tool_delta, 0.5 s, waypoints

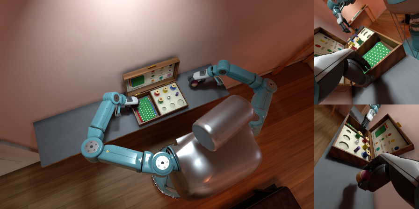R 347 1022 590, 1 100 8, -100 0 7, 35, tips 15 22 124, 21 72 125, 4 73 125. L -59 1070 419, 0 100 0, -91 0 -42, 23, tips 15 -28 124, 21 -66 126, 4 -66 126. Base. Camera 1136, 8 92 38, 100 -9 0

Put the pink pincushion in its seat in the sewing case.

R603555487501501521485t501511498i500492498m500496499 L500500500500500500499t500501500i500500500m500500500
